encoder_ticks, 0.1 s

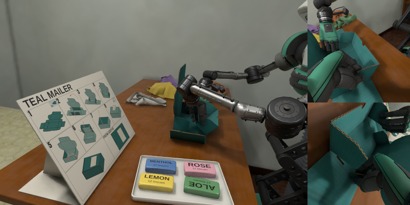R joints 49 42 -52 98 63 -56 -61, 550 -112 25, 48 -12 -87, -1 99 -15, 0, tips 16 41 123, 21 53 125, 5 53 124, -12 52 121, -28 51 110. L joints 56 32 -46 78 94 -93 -57, 473 116 64, -27 0 -96, 10 99 -3, 0, tips 16 -41 124, 21 -53 125, 3 -51 124, -13 -49 120, -27 -50 109. Torso joints 234. Base. Camera 478 1004 434, 23 -92 -32, -96 -26 5
2600,2521,1451,3167,2763,1406,1355,0,16,41,123,21,53,125,5,53,124,-12,52,121,-28,51,110,2686,2417,1523,2938,3117,990,1400,0,16,-41,124,21,-53,125,3,-51,124,-13,-49,120,-27,-50,109,234,0,0,2048

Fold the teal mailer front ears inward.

2602,2517,1449,3158,2764,1403,1352,0,18,66,111,19,35,116,4,46,121,-12,52,122,-28,52,110,2692,2397,1514,2889,3104,997,1375,0,16,-68,110,20,-37,118,4,-46,122,-12,-46,120,-28,-51,109,234,0,0,2048
